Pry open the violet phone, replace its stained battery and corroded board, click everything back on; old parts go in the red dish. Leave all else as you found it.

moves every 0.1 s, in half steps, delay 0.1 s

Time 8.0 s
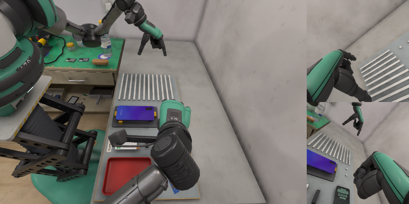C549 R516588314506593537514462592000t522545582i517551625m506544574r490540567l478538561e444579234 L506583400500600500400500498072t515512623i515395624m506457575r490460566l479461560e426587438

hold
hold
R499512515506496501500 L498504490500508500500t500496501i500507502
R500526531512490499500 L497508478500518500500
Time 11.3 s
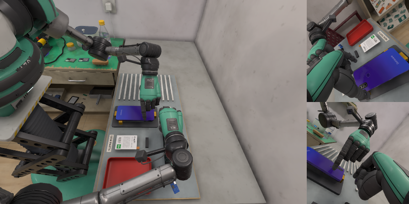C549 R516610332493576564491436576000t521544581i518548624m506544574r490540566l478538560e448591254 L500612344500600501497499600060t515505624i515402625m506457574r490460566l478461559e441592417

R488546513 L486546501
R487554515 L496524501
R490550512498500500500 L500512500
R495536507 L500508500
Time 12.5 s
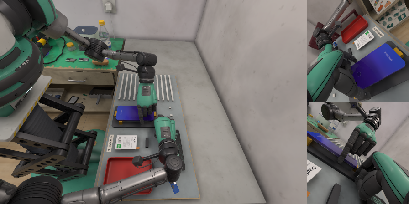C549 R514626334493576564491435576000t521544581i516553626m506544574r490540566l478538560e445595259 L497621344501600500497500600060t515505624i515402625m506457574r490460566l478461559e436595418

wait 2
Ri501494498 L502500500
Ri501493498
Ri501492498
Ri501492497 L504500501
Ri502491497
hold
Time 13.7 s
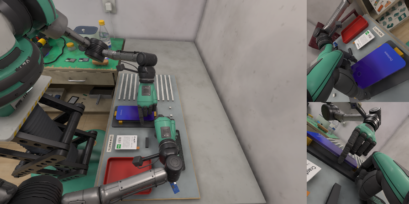C549 R514626334493576565491435575000t521544581i517551626m506544574r490540566l478538560e445595259 L497622344501600500497500600060t515505624i515402625m506457574r490460566l478461559e437595418

Lt500489493i500510493
Lt500488500i500510502m500500499r500500499l501500499
Ri502488495 Lt501476501i502525504m500500497r500499498l501499498
Lt502461498i503541498r500500497l501500497
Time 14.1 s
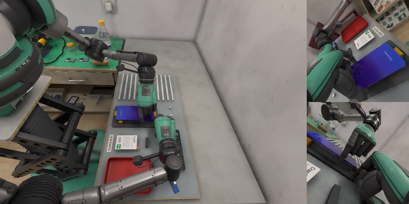C549 R514626335493576565491435575000t521544581i517550625m506544574r490540566l478538560e445595259 L497622344500600500497500600048t515496621i515410621m506457574r490460566l479461559e437595418

Ri502487495 Lt503455493i504545491m500500497r500500497
Lt503453490i504546487m501500497r500500497l500500498
Li505545487m501500497r500500497l500500498
Ri503486494 Lt504453489m500500497r500500497l501499498
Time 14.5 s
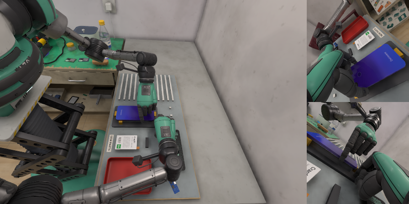C549 R514626335493576565491435575000t521544581i517550625m506544574r490540566l478538560e445595259 L497621344500600500497500600046t514495625i512412625m506457569r490460562l479461556e437595418

Ri503486494 Lm500500497r500500497l501499498
Ri502485494
L504500501m500500497r500499498l500500498
L504498499
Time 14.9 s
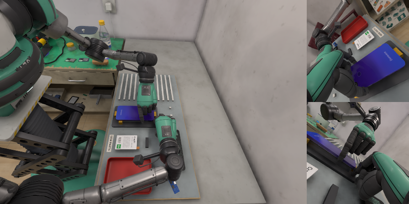C549 R515625335493576565491435575000t521544581i524549625m506544574r490540566l478538560e446595260 L497621344500600500497500600045t515494625i513411624m507457566r490460559l479460554e437595418

L504496499
L504494499t503455490m500499498r499499499l500499499
L504492499
L504490499
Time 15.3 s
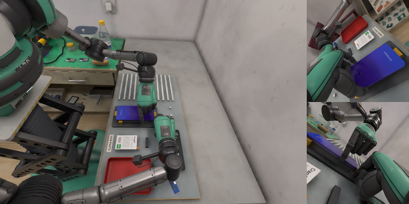C549 R514625335493576565491435575000t521544581i518548625m506544574r490540566l478538560e445595259 L497621344500600500497500600045t515494625i513411624m506456564r490459557l479460552e437595418

L502490502500500500500r500499499l500499499
L502496502
L504496499
L504496499
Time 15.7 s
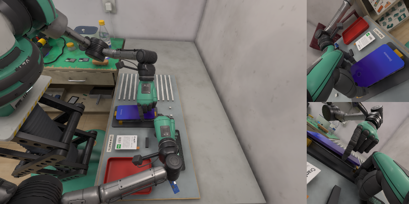C549 R514625335493576565491435575000t521544581i518548625m506544574r490540566l478538560e445595259 L497619344501600500497500600046t515494625i512411624m506456563r490458556l478458551e437595418

L502496500
L502494502
L504494501
L504492499t501455490m500499500r500499499
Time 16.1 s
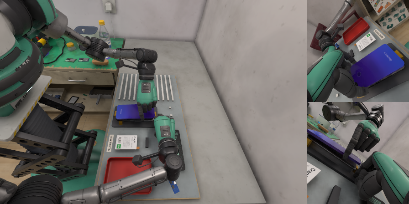C549 R513625335493576565491435575000t521544581i518548625m506544574r490540566l478538560e445595259 L497617344501600500497500600046t515494625i512411624m506456563r490458556l478458551e438594418

L504488499
L504490499
L502496500
hold
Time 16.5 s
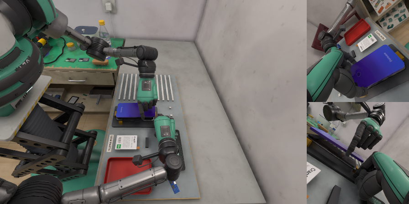C549 R513625335493576565491435575000t521544581i518548625m506544574r490540566l478538560e445595259 L497615344501600500497500600046t513494625i512411624m506455563r490457556l478458551e439594418

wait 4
L504502499
hold
L504502499
hold
hold
R502506500e503496493 L510502518t503462493i507539492
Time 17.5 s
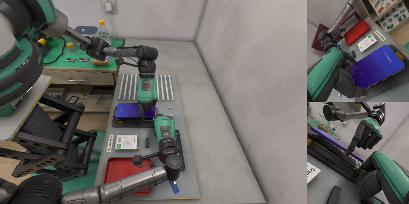C549 R514625335493576565491435575000t521544581i518548625m506544574r490540566l478538560e445595259 L497615344501600500497500600046t513494625i512411624m506455563r490457555l478458551e439594418

R502486502 L519504541t502467495i506534494
R498462498498502500500 L528504566t502471497i504531496
R488444490500504500500i503490495 L534504581t503473498i501528497
R465448471500506500500i499500500 L534502591t503474498i500525497
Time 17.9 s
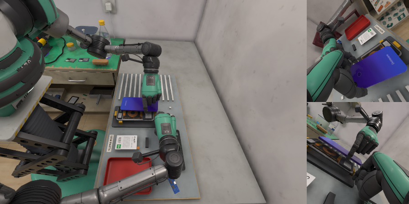C549 R513620335493577564492436576000t521543581i519541622m506544574r490540566l478538560e445595257 L502616355500600500497500600047t512495624i517412624m506455563r490457555l478458551e438593421

R442464451500508500500i499504501 L534504591t504475498i500524497
R430482439502508500500i499505502 L535510589t504476499i500523498
R428496440502506500500i500502501e423498426 L534516583t504477499i501522498
R443504453500504502500 L523526559502498500500i501521498
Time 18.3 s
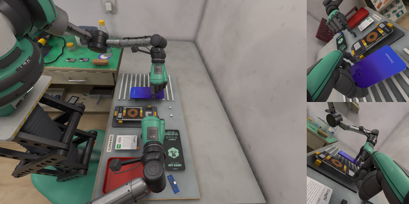C549 R499614323498577564496436577000t521543580i518544623m506544574r490540566l478538560e429596239 L511618376500600500497500600048t514496625i515412624m506455563r490457555l478458551e437588428

R460508468500502502500i500502501 L511532530t502477499
R480506484i499502501 L503522512
Ri499502501 L500508502t501478499i501520499
hold
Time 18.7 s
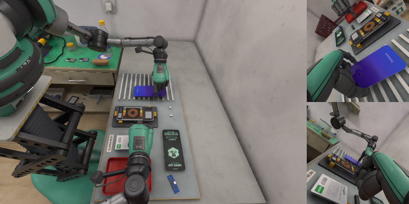C549 R494615318498577564498436577000t521544581i518546624m506544574r490540566l478538560e423595235 L512622380501600500497500600048t515496625i515412624m506455563r490457555l478458551e437588429

hold
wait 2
L498498500
L496498499
hold
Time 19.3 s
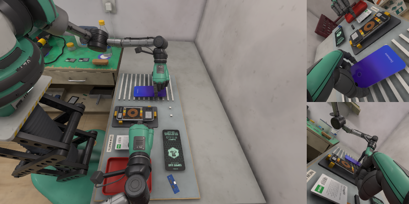C549 R494615318498577564498436577000t521544581i517547624m506544574r490540566l478538560e423595235 L512622380501600500497500600048t515496625i514412624m506455563r490457555l478458551e436588429

L500498500
hold
hold
L500506500
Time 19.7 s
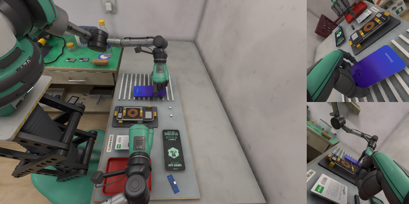C549 R494615318498577564498436577000t521544581i517547624m506544574r490540566l478538560e423595235 L512622380501600500497500600048t515496625i514412624m506455563r490457555l478458551e436588429

L500512500
L500514500
L500512500
L500510500
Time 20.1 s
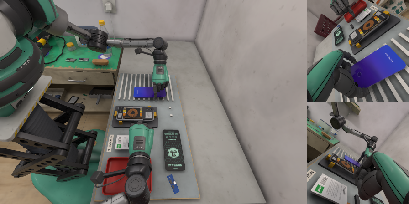C549 R494615318498577564498436577000t521544581i517547624m506544574r490540566l478538560e423595235 L512624380501600500497500600048t515496625i514412624m506455563r490457555l478458551e436589429

L500508498
hold
hold
hold
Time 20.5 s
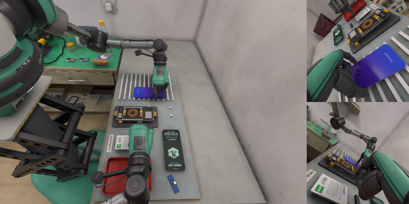C549 R494615318498577564498436577000t521544581i517547624m506544574r490540566l478538560e423595235 L512625380501600501497499600048t513496624i514412624m506455563r490457555l478458551e436589428

Lt502489500i501510500
Lt501500500i500500501
Lt500501500i500499501
Lt500502500i500499501
Li500499501
Lt501503500i500498500
Lt502509500i501491500m500501504r500501504l500501503
Lt502511500i501490500m500502507
Lt503510499i501494500m500502507r500502507l501502506
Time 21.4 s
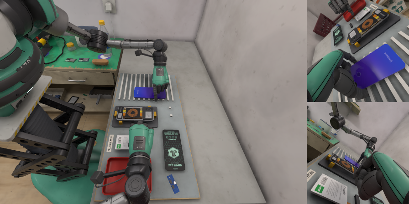C549 R494615318498577564498436577000t521544581i517547624m506544574r490540566l478538560e423595235 L512625380501600500497500600059t513503624i514402625m506455565r490458557l478459552e436589428

Li500501500m500501507r500501503l500501503
Lt504503499i500502500r500500502l500500503
Lr500500502l500500502
Lt503500500i500496499m500499502r500501504l501501503
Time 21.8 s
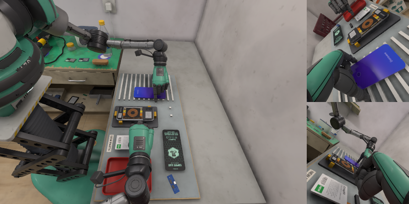C549 R494615318498577564498436577000t521544581i517547624m506544574r490540566l478538560e423595235 L512625380501600500497500600063t514509624i515404626m506457573r490459562l478460556e436589428

Lt501489503i500503501m500499500r500501503l501501502
Lt502477503i501515502m500500497r500500499l501500499
L498498500t502467502i501527502r500500497l501500497
L498494500t502473500i501523501m500500497
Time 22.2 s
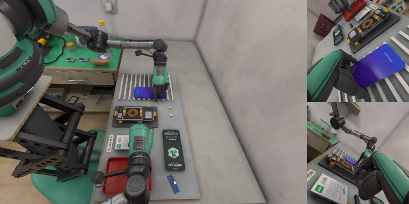C549 R494615318498577564498436577000t521544581i517547624m506544574r490540566l478538560e423595235 L512625380501600500497500600053t513500626i515408627m506456573r490460565l479461559e436589428

L498490500m500500497r500500497l500500498
L498482502t503475500m500500497r500500497l500500498
L500478502i501517500m500500497l500500498
L500478500t501475500i501515500m500500497r500500497l500499498
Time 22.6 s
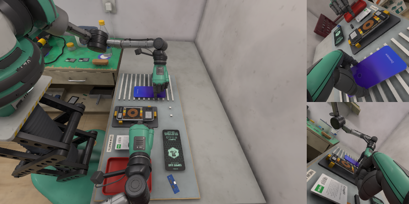C549 R494615318498577564498436577000t521544581i517547624m506544574r490540566l478538560e423595235 L512623380501600500497500600049t514499626i515413628m506456569r490460561l479461555e436588429

L500482500
Lt501476500i501514500m500500497r500499498l500499498
hold
L500500500
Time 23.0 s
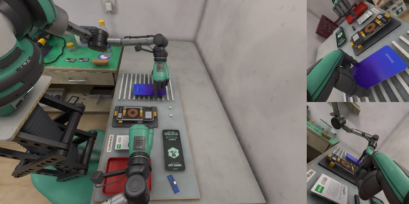C549 R494615318498577564498436577000t521544581i517547624m506544574r490540566l478538560e423595235 L512620380501600500497500600049t514499626i515413628m506456565r491460558l479460553e437588429

Lt501478500i501512500m500499498r499499499l500499499
L500504500t500479500
L502512500i500511501m500499499r499499499l500499499
L504516499t501481501i500510500r500499499
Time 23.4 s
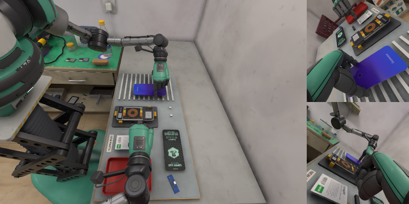C549 R494615318498577564498436577000t521544581i517547624m506544574r490540566l478538560e423595235 L512621380501600500496500600050t514499626i516413628m506455563r490458557l478458552e437588429

L502514500t502483501i500508500
L500512500t502485501i500508500r500499499
L498510500i500507500
Lt501486501
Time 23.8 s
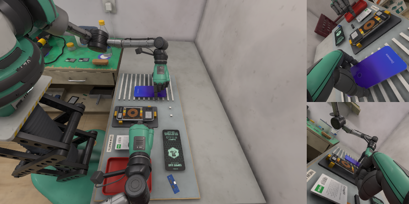C549 R494615318498577564498436577000t521544581i517547624m506544574r490540566l478538560e423595235 L513624380501600500496500600050t514498626i516412628m506455562r490457556l478458551e437588428

Li500506500
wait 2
Lt500493501i500503501
Lt500501500i500499500
hold
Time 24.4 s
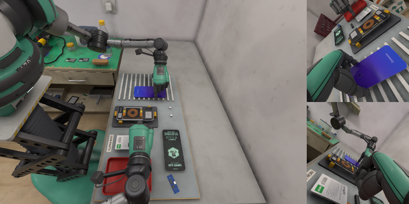C549 R494615318498577564498436577000t521544581i517547624m506544574r490540566l478538560e423595235 L513624380501600500497500600050t514499626i516412628m506455562r490457556l478458551e437589428

Lt500501500i500498499
Lt500502500i500498499
L500500498t500502500i500497499
hold
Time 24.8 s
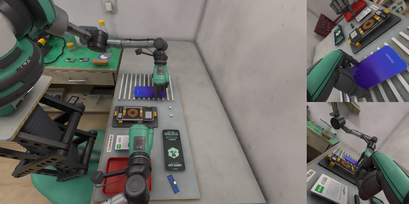C549 R494615318498577564498436577000t521544581i517547624m506544574r490540566l478538560e423595235 L513624380501600500497500600054t514502625i516412628m506455562r490457556l478458551e437588428

L500500500i500494499
hold
Lt500501500m500500501r500500501
Lt501504499i500493498m500501505r500501504l500501501
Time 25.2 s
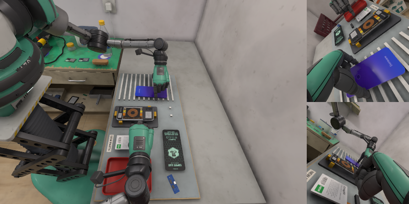C549 R494615318498577564498436577000t521544581i517547624m506544574r490540566l478538560e423595235 L513624380501600500497500600056t514503625i516409628m506455562r490457556l478458551e437589428

Lt501506499i500492498m500501506l501502505
Lt501505499i500490498m500500506r500502507l500501504
Lt500504499i499491498m500500506r500501505l501502504
Li500494498m500500505r500500503l501502503
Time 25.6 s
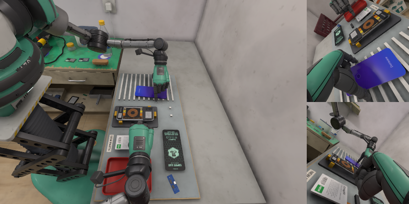C549 R494615318498577564498436577000t521544581i517547624m506544574r490540566l478538560e423595235 L513624380501600500497500600066t515509624i516400626m506456569r490459562l478460555e437589428

Lr500500502l501501503
Lm500500502r500500502
Li500497499
Lr500500501l500500501
Ll500500501
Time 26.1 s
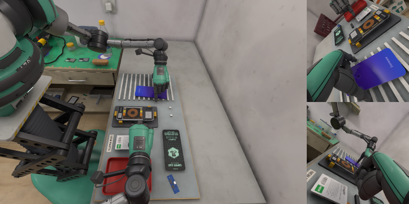C549 R494615318498577564498436577000t521544581i517547624m506544574r490540566l478538560e423595235 L513624380501600500497500600068t515510624i516399625m506456574r490459565l479461559e437589428

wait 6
L500496500
L500490500
L500486500
L500484500
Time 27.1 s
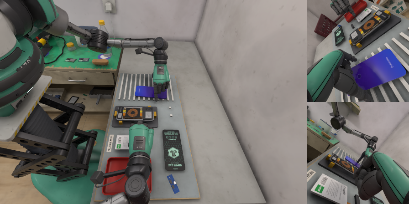C549 R494615318498577564498436577000t521544581i517547624m506544574r490540566l478538560e423595235 L513623380501600500497500600068t515510624i516398625m506456574r490459566l479461559e437588428

L500482500
L500482500
hold
L498496500
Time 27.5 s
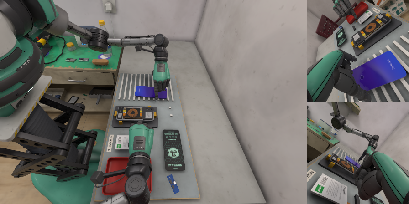C549 R494615318498577564498436577000t521544581i517547624m506544574r490540566l478538560e423595235 L513620380501600500497500600068t515510624i516398625m506456574r490459566l479461559e437587429

hold
hold
L494492491t500495501i499502501
L485484479t500490501i499508501
